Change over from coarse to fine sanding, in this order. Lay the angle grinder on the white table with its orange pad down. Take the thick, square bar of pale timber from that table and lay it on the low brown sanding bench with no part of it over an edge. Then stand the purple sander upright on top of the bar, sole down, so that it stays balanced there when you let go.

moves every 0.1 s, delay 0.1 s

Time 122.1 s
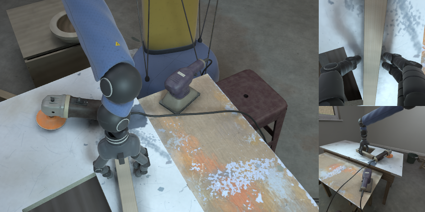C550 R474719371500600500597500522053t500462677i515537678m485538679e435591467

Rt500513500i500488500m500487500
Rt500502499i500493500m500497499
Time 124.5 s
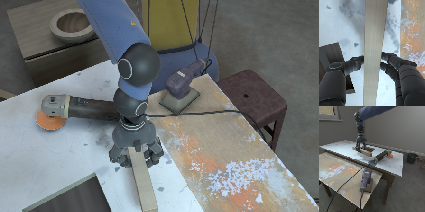C550 R490707374500600500596500527034t500472676i515528678m485528678e442583466

R554496510500495500500e536504494
R555497511500495500500e537504495
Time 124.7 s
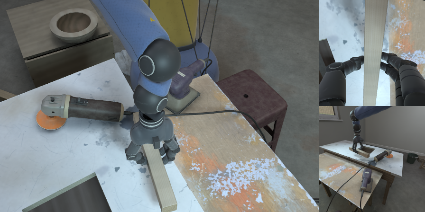C550 R501706376500600500595500530034t500472676i515528678m485528678e448583465

R555494511500496500500e539504495
R555493510500495499500e541504497
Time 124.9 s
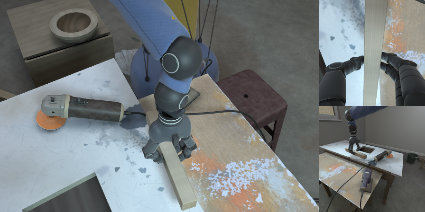C550 R513706378500600500594500534034t500472676i515528678m485528678e455583464

R555495510500495499500e542504497
R554499511500495500500
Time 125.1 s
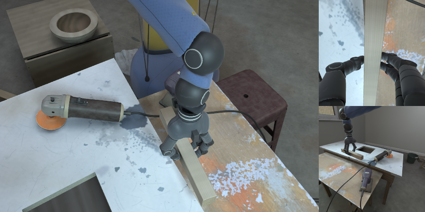C550 R525706380500600500593500537034t500472676i515528678m485528678e463583463

R554497509500496500500
R550509512500496500500
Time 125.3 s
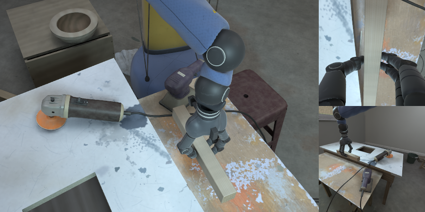C550 R536705382500600500592500540034t500472676i515528678m485528678e472584463

R545515509500496500500
R535526508
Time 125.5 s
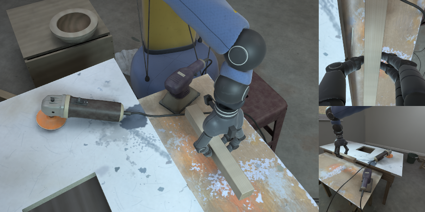C550 R547708384500600500590500543034t500472676i515528678m485528678e480587463

R527537507500498500500
R516542505
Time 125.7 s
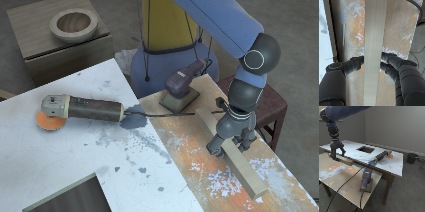C550 R554715386500600501590500544034t500472676i515528678m485528678e487593464

R509542505e520532505
R503537503
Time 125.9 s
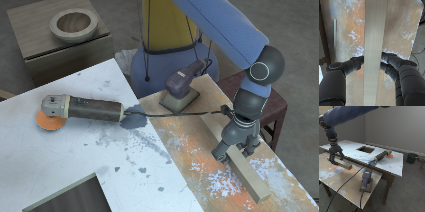C550 R557725386500600501589500545034t500472676i515528678m485528678e491600465

R501530503
R501523502
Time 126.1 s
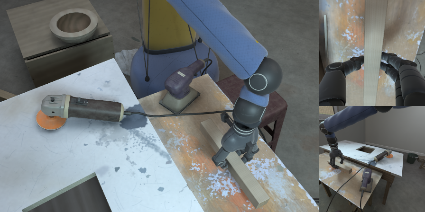C550 R558733386500600501589500545034t500472676i515528678m485528678e493605466

R501519502
R501512502
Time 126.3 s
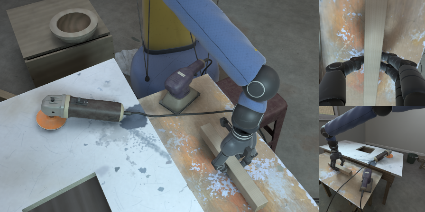C550 R558738387500600501589500545034t500472676i515528678m485528678e495608466

R500506502
R500501502
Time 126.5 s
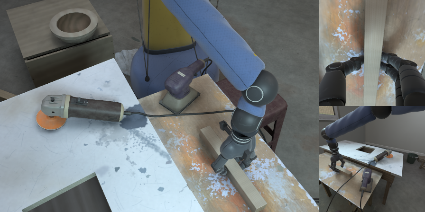C550 R558740387500600500589500545034t500472676i515528678m485528678e495610467

R500499502
hold
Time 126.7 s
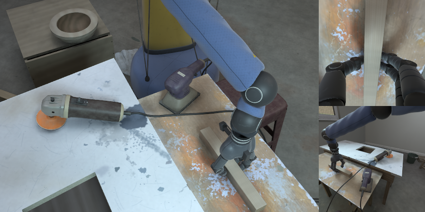C550 R558741387500600500589500545034t500472676i515528678m485528678e495610466

hold
Rt500515495i500488496m500488497
Rt500501500i500499500m500499500
R501498502t500499500i500501500m500501500
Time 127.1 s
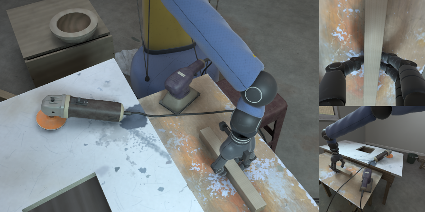C550 R558741387500600500589500545035t500471676i515529678m485529678e495610467

Rt500498500i500503500m500503500
R500498501t500497500i500504500m500504500
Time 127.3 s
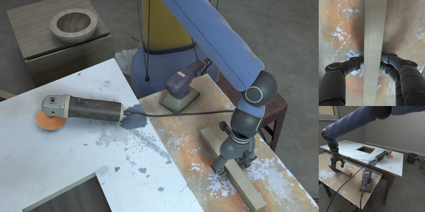C550 R558741387500600500589500545038t500469676i515530678m485530678e495610467

R500496501t500492500i500508500m500508500
R500490501t500483500i500515500m500515500
